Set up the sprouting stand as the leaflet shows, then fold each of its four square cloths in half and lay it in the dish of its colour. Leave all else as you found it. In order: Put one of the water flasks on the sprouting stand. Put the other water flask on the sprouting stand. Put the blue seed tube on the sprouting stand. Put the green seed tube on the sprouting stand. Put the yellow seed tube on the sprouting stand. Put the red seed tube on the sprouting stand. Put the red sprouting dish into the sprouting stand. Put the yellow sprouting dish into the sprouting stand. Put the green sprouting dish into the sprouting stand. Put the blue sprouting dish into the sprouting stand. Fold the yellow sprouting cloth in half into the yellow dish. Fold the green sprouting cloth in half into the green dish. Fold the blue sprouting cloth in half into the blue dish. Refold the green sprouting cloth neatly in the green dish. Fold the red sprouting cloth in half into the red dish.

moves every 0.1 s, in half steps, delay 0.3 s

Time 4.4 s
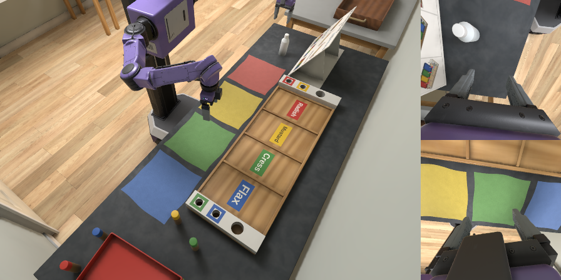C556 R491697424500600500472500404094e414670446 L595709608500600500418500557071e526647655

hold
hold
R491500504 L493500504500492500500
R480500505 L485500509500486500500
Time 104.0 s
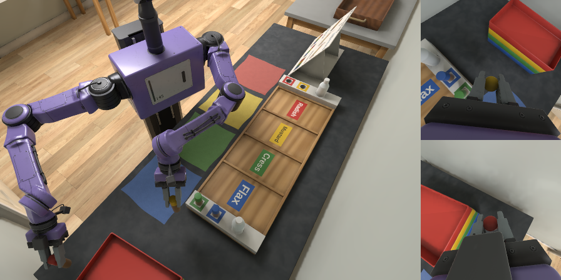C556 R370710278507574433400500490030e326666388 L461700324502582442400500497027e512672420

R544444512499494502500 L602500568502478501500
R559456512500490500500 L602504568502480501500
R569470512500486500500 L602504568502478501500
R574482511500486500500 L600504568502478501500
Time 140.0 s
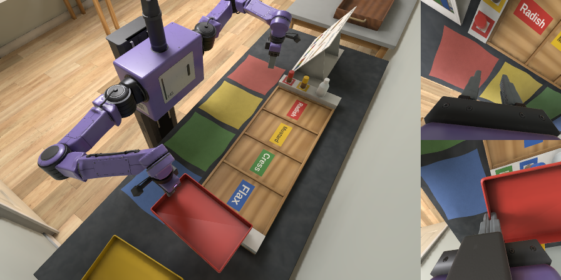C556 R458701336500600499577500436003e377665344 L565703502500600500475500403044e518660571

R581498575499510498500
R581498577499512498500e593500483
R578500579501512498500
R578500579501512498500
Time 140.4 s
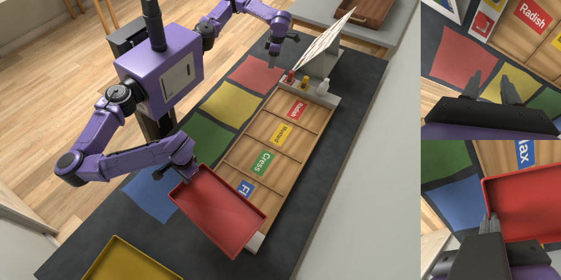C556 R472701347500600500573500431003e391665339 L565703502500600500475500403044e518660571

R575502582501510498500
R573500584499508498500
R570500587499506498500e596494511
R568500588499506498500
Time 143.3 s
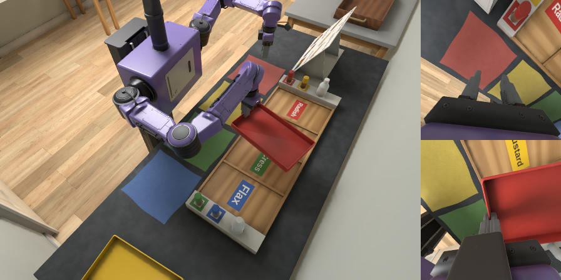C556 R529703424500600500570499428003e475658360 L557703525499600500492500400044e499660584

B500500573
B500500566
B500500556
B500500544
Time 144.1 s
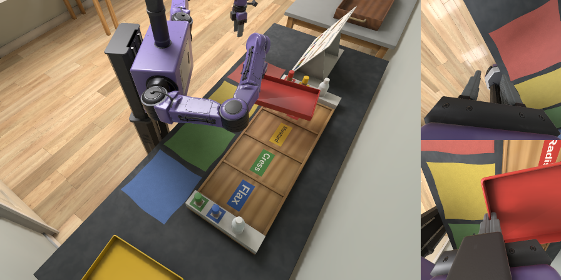C556 R538702464501600500592499460003e513658385 L526703569500600499531499405044e450660601

Re501508498
hold
hold
hold
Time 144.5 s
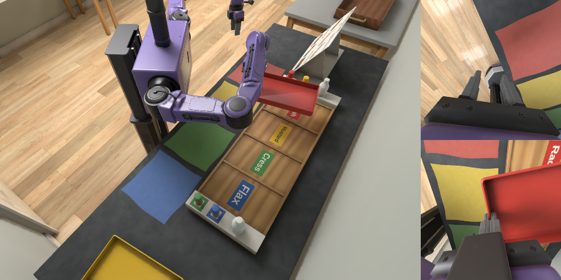C556 R538703467501600500593499462003e515658387 L524703571500600499533500406044e447660601

R500498500
hold
hold
R507504504501502498500
R516512508501504498500
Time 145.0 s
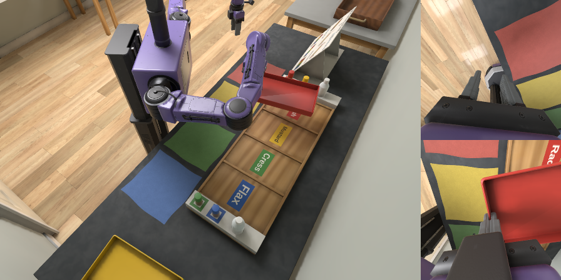C556 R538703467501600500593499462003e515659387 L524703571500600499533500406044e447660601

R529520514501506498500
R540526519498508499500
R550530524499510498500
R555534527499512498500e511526544
R557536528501512498500
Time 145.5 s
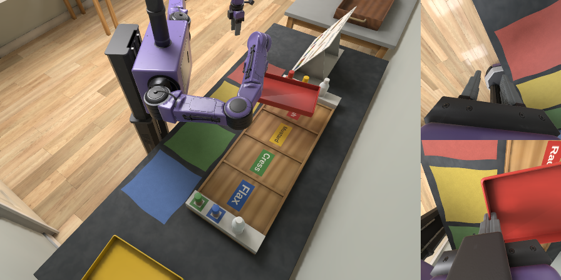C556 R540704468500600500592500461003e516660388 L524703571500600499533500406044e447660601

R557536528501512498500
R557536528501512498500
R559536528501512496500
R559536528501514498500e503526552
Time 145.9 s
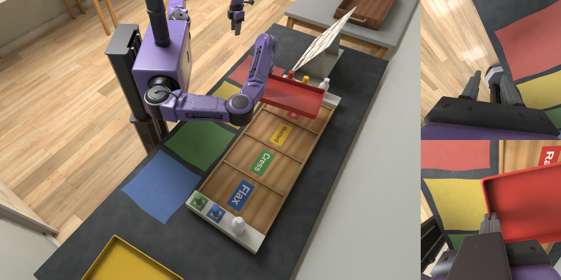C556 R549709472500600499590500456003e517663395 L524703571500600499533500406044e447660601

R557538528501514498500
R555542527499512498500
R551546526499512496500
R543552524
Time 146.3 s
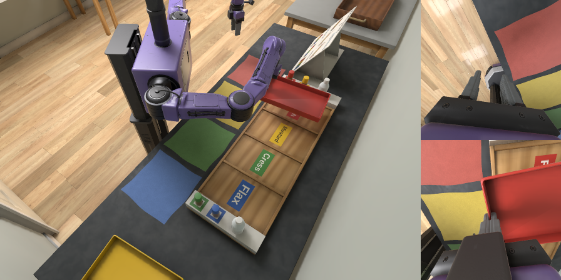C556 R558715476500600500586500450003e518667403 L524703571500600500533500406044e447660601

R534558521
R524558517
R517554513e494532531
R510542509e496528524
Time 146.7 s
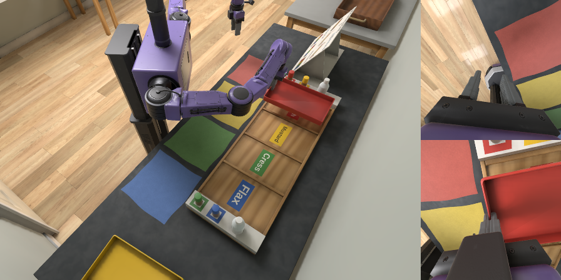C556 R567723481500600500583500444003e518671412 L524703571500600500533500406044e447660601

R507530506e496522515
R503518503e499510510
Re501502504
hold
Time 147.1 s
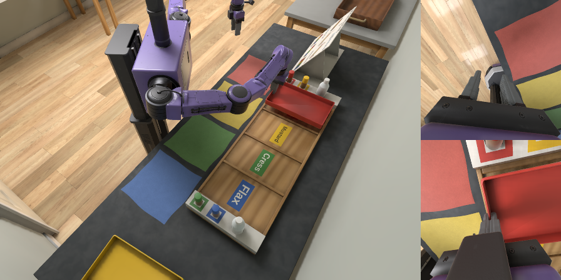C556 R570732483500600500583500444003e517675418 L524703571500600499533500406044e447660601

hold
hold
hold
hold
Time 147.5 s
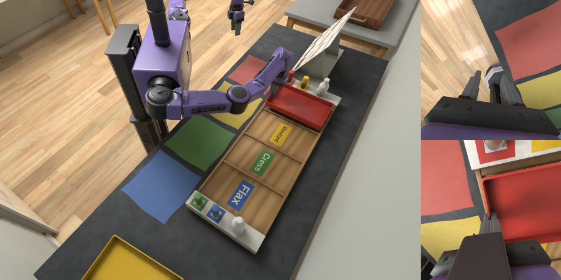C556 R570734484501600500583499444003e517677419 L524703571500600499533500406044e447660601

R500500500
R500504500
R500508500500500500500
R500512500
R501512498
R501514498
R501514498
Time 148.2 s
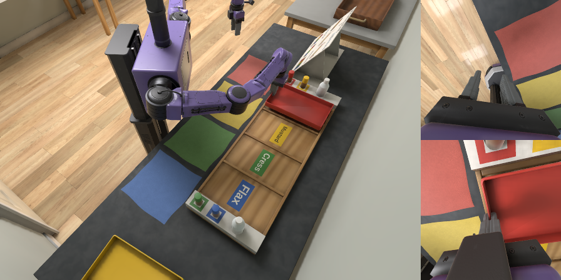C556 R570735484500600500583500444003e517677419 L524703571500600499533500406044e447660601

R500514500
R500514500
R500512500
R501512498
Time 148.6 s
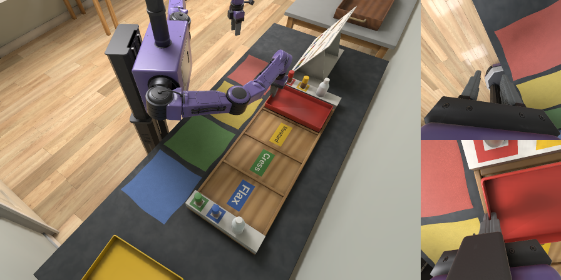C556 R570738483500600500583500444003e516678419 L524703571500600499533500406044e447660601

R500508500
R500506500
R500504500
R500502500500498500500
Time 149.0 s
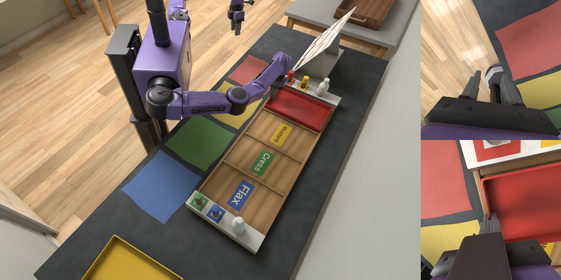C556 R570740483500600500583500444003e516679419 L524703571500600499533500406044e447660601

hold
hold
hold
R500500500500500500521
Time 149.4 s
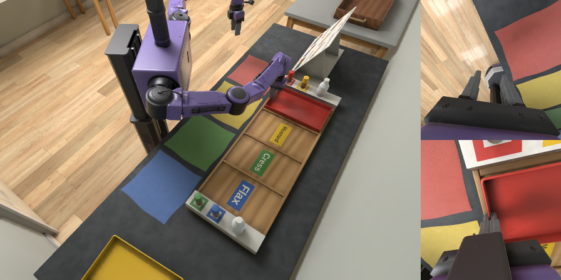C556 R571741483500600500583500444003e516679420 L524703571500600499533500406044e447660601

hold
hold
hold
R500498500
R500486500
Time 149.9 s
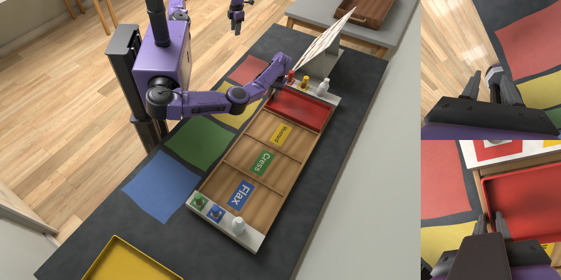C556 R571741484500600500583500444024e516679420 L524703571500600499533500406044e447660601

R500470500
R499448498e504480491
R496432493e507476483
R487422478
R479424461
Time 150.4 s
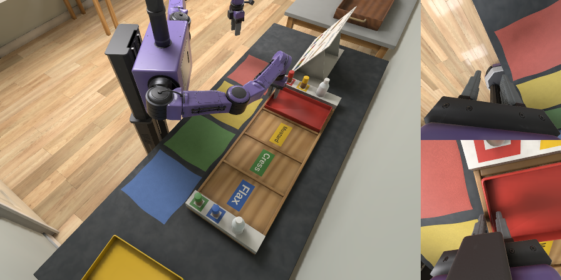C556 R571738484500600500583500444024e516678420 L524703571500600499533500406044e447660601

R469430444499498502500
R462442432499498502503
R458448425e499478402
R456452422499498502500e494480405
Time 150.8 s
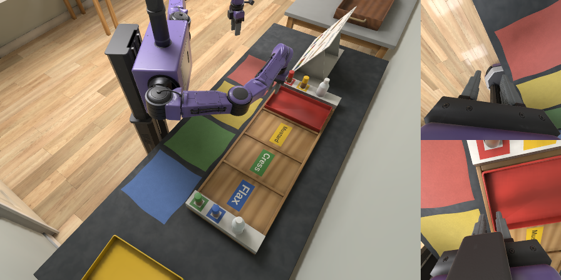C556 R569726480501600500583499444024e518674414 L524703571500600499533499406044e447660601

R455454422e489482408
R456454422499496502500
R455454420
R456454422499496502503
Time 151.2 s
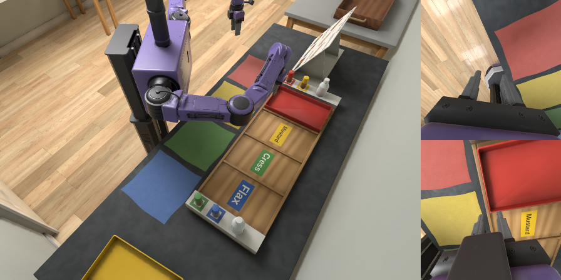C556 R562718468501600500584499445027e518669399 L524703571500600499533499406044e447660601

R459458427e474478425
R465462437
R472472451
R480480466
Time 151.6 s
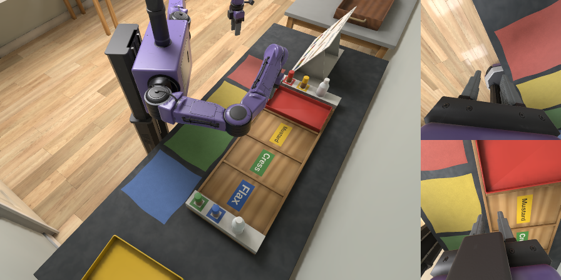C556 R555710456501600500585499447030e515665384 L524703571500600499533499406044e447659601

R489488480
hold
R499498496499500502500
hold
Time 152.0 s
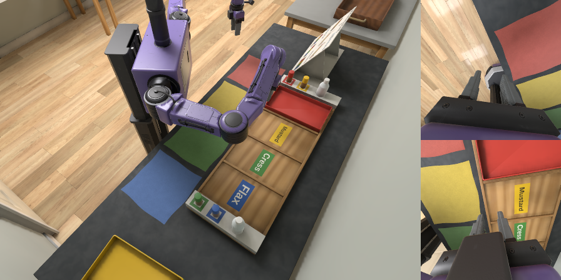C556 R551705448501600500585500447030e511662375 L524703571500600499533500406044e447659601

hold
hold
B500500496
B500500486
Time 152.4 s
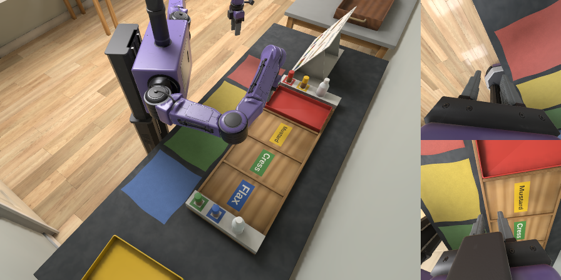C556 R550705447500600500585500447030e511662374 L524703571500600499533500406044e447659601

B500500469
R499500498 L501500496 B500500453
B500500439
R499500496 L503498495 B500500431
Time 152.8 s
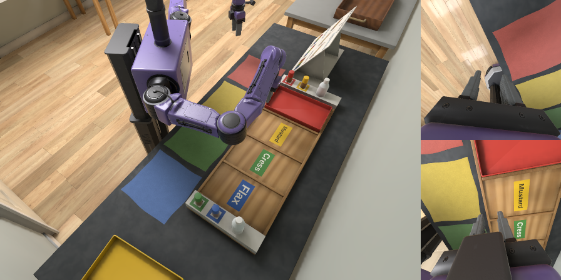C556 R550705445500600500584500445030e510662373 L527703569500600499531499405044e449659601

R499500496 B500500425
B500500425
B500500427
L498500499 B500500435
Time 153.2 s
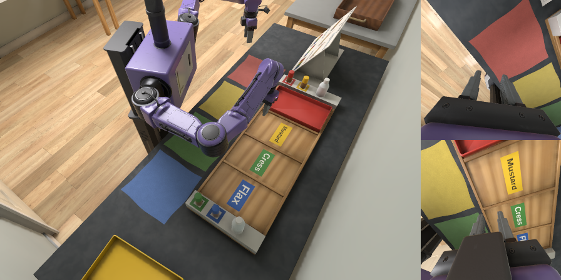C556 R544705425500600500573500432030e494662362 L543703551500600499514500401044e469659597

B500500446
R499500502 B500500461
R501500504 L499500504 B500500477
hold
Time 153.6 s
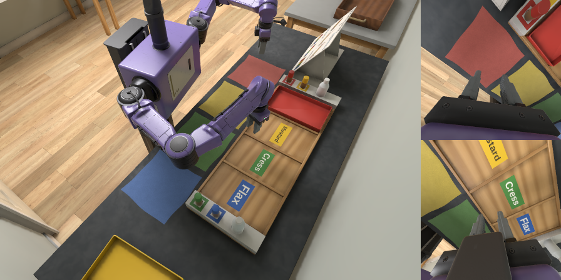C556 R533705403500600500558500419030e471662352 L556703527499600500495500400044e495660587

R503500505 L498500506
hold
hold
hold
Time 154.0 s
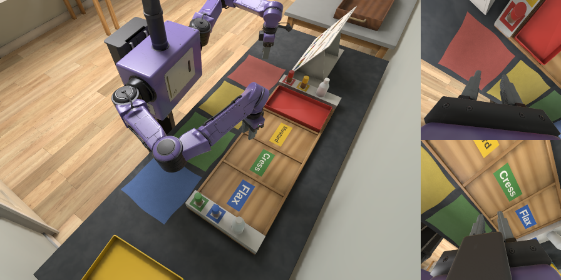C556 R529705398500600500553500415030e462662349 L560703520499600500489500401044e504659582

hold
R489500487500498500500
R476500473500494500500
R459500450500490500500
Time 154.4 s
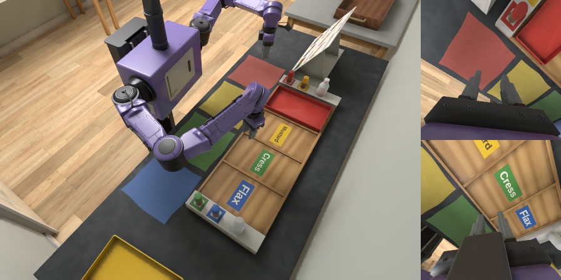C556 R529705398500600500554500416030e462662350 L559703521500600500489500401044e503659582

R445500434500488500500e437512458
R435500419500486500500e418518451
R428500413500484500500
R425500408500482500500
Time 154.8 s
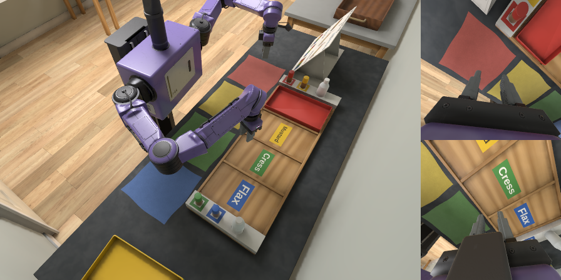C556 R526705394500600500556500417030e459662347 L559703521499600500489499401044e503659582

R423500407499482502500
R424500405499482502500e397510468
R424500405499482502500e397512475
R424500405499482502500e395512481
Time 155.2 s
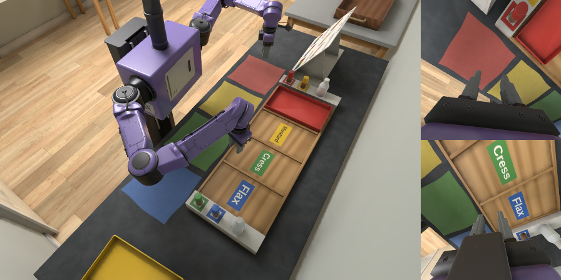C556 R514705380501600500563500423030e444664339 L559703521499600500489499401044e503659582

R424500405499482502500e395508489
R422500405499482502500e396506495 Le499504502
R422500405500482500500e398504502
R421500407500482500500e403500507
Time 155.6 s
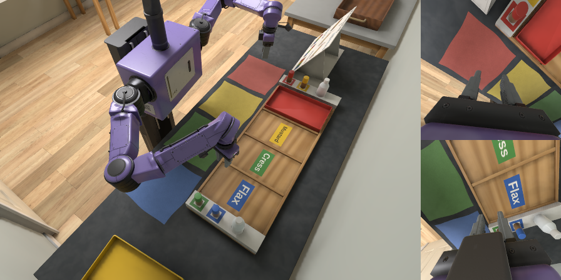C556 R502705365500600501571500429030e427666335 L559703521499600500489500401044e503660582

R421500409498482499500
R420500411498482501500
R418502412498482501500
R415502413499482502500
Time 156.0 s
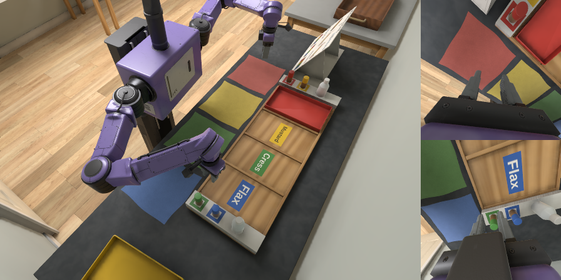C556 R490705350500600501578500437030e410667334 L559703521499600500489499401044e503660582

R413504415500482500500
R410504416500482500500
R409504420500484500500
R407504423
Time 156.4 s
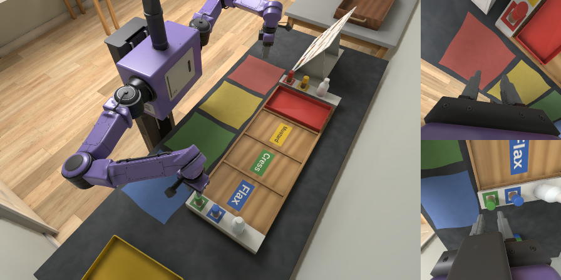C556 R476705335500600500584500445030e395665337 L559703521499600500489499401044e503660582

R405504427
R403506429e440486540
R400508432
R398508434
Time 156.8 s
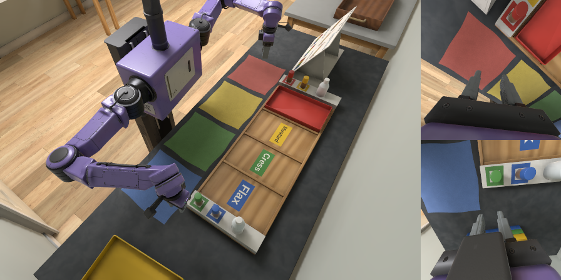C556 R462706322501600501588500452030e383664343 L559703521499600500489500401044e503660582

R397508437
R396508441
R395510443
R393510443
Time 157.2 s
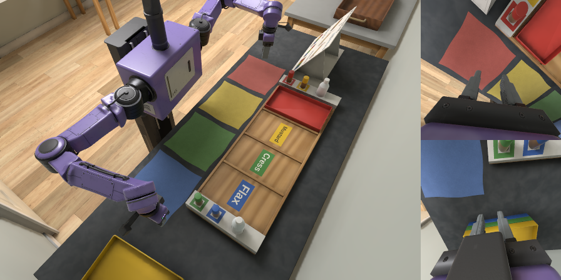C556 R446707311501600501588500452030e373662349 L559703521499600500489500401044e503660582

R393510445
R393510445
R393510445
R395514445
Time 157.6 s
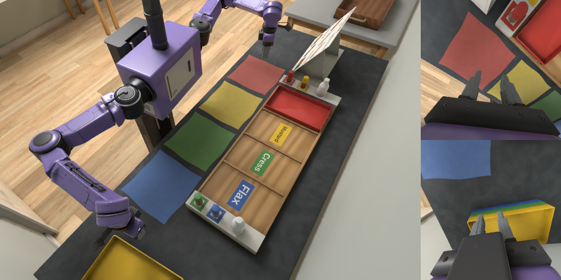C556 R429709302501600501588500452030e366662356 L559703521500600500489500401044e503660582

R396518448
R406528456
R420534466
R440534478
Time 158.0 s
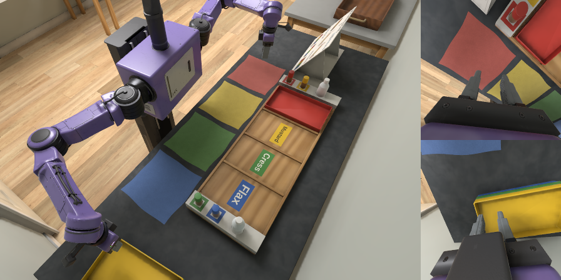C556 R411711293501600501588500453030e362663360 L559703521500600500489500401044e503660582

R458528487
R475518493
hold
hold
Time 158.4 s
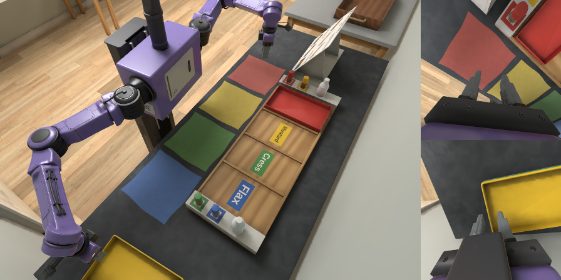C556 R399716287501600501588500453030e360665361 L559703521500600500489500401044e503660582

hold
R502512501499500502497
R502526501500500500494
R502538501
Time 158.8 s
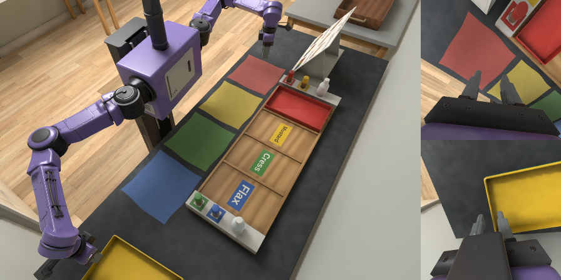C556 R396718287500600500588500452030e360665362 L559703521500600500489500401044e503660582

R500542500498500499497
R501542498
R500540500
R500536500
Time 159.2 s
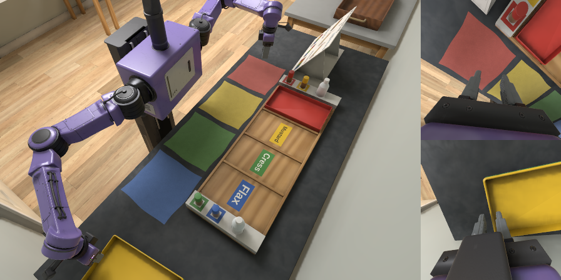C556 R397722287500600500588500452021e360666362 L559703521500600500489500401044e503660582

R500528500
hold
R500508500
hold
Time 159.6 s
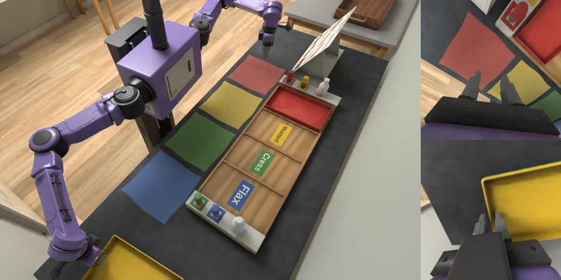C556 R397728287500600500588500452021e360667362 L559703521500600500489500401044e503660582

hold
hold
R500500500500500500479
hold
hold
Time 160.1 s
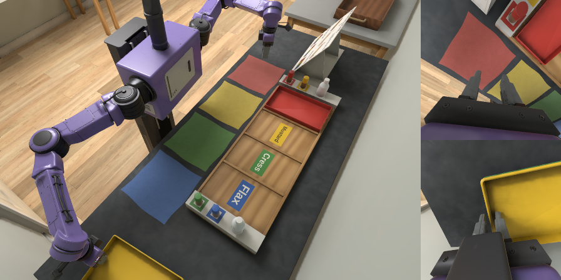C556 R397730287500600499588500452021e360667362 L559703521500600500489500401044e503660582

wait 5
R500484500
R502468501
R505446503
R512430509
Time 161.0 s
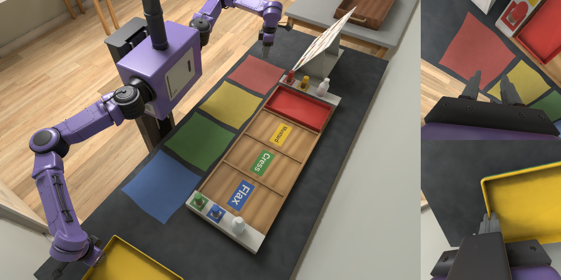C556 R397730287500600499588500452003e360667362 L559703521500600500489500401044e503660582

R527426522500502500500
R547430535
R560440545500502500500
R569446553501502498500
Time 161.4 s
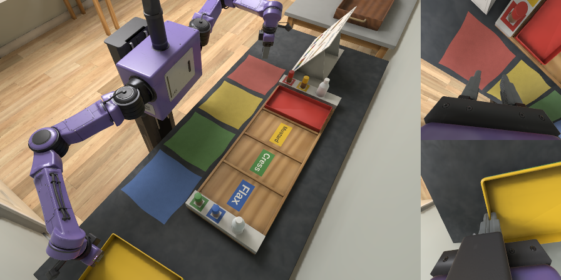C556 R397723287499600500588500452003e360666362 L559703521500600500489500401044e503660582

R572450556
R573452559501504498500
R574454557
R573458559501504498500
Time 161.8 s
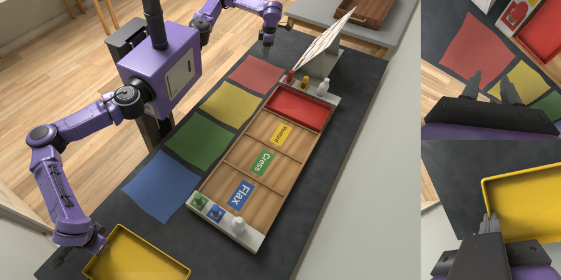C556 R405713293499600499587501451003e359663363 L559703521500600500489500401044e503660582

R575462561
R576468564
R576474566501502498500
R575480568
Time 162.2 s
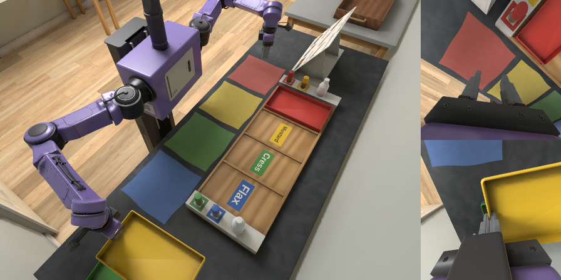C556 R417705303499600499586501450003e360660363 L559703521500600500489500401044e503660582

R575486568501502498500
R577492570
R574496571501502498500
R574498571
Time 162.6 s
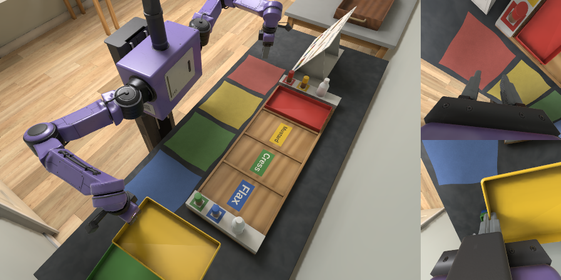C556 R429701313499600500586501448003e362658361 L559703521500600500489500401044e503660582

R574498571
R574498571501502498500
R574500571
R574498571
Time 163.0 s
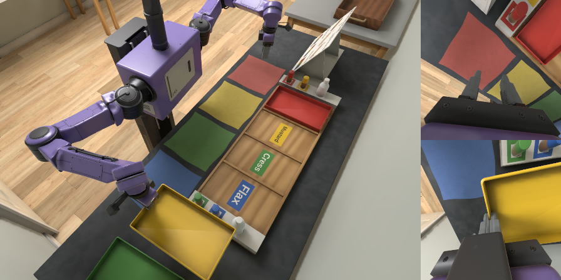C556 R441700324499600500585501447003e365657357 L559703521500600500489500401044e503660582

R574500573
R574498571499502498500
R574498571
R574498571
